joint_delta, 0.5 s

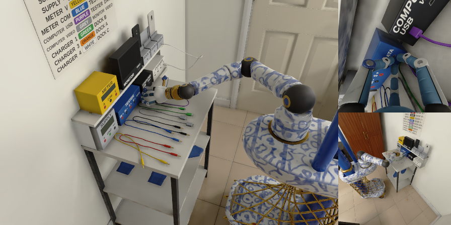R joints 55 99 79 100 10 -46 81, 760 -41 867, 93 1 -36, -36 -2 -93, 11, tips 0 -9 145, 15 5 147, -14 7 146. Torso joints 513. Base. Camera 180 912 1749, 31 -67 -67, -92 -38 -4

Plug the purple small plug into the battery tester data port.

R555484498607503450506513t500489502i503505500m496503501 B500500500
